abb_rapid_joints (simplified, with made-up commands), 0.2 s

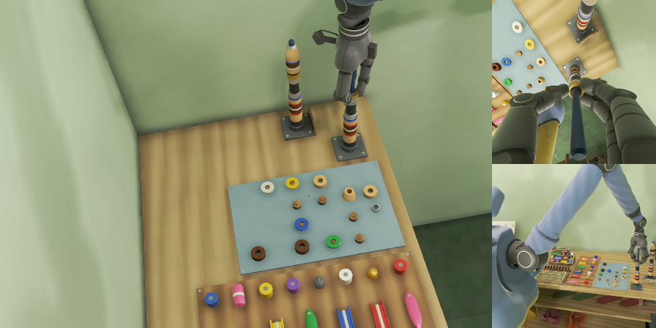R joints -11 144 -32 112 -28 34 -118, 517 -730 201, 0 0 -100, -50 -87 0, 16, tips 0 -19 175, 15 18 177, -15 20 177. Torso joints 569. Base. Camera 696 201 1220, 5 -60 -80, -99 6 -11
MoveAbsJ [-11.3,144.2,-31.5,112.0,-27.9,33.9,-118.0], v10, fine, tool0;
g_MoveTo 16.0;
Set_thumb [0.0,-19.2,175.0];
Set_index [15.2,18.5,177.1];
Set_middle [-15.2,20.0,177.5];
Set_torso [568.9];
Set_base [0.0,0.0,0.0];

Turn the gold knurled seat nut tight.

MoveAbsJ [-9.3,141.4,-29.2,111.7,-33.6,33.3,-95.2], v60, fine, tool0;
g_MoveTo 1.4;
Set_thumb [0.0,16.2,154.4];
Set_index [15.2,-11.1,163.3];
Set_middle [-15.2,-12.0,162.5];
